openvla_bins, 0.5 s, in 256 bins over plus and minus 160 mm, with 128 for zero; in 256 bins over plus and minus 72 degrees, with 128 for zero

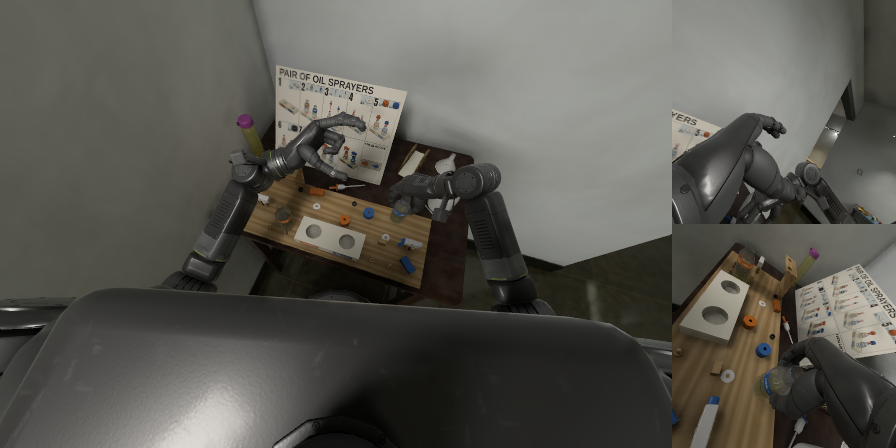R 198 -52 664, 0 44 90, -79 -55 27, 40, tips 15 19 124, 24 74 125, 7 75 125, -9 40 59, -21 40 53. L 28 -145 442, 93 34 -17, -33 94 10, 87, tips 15 4 124, 23 -97 126, 7 -98 126, -10 -40 66, -21 -39 59. Base. Head 4 64. Camera 1427, 0 -44 -90

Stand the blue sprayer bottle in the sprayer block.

128 122 116 128 128 128 69 129 135 125 128 125 127 128 125 127 127 130 127 127 129 126 128 128 128 128 128 128 230 128 128 128 128 128 128 128 128 128 128 128 128 128 128 128 128 128 128 128 128
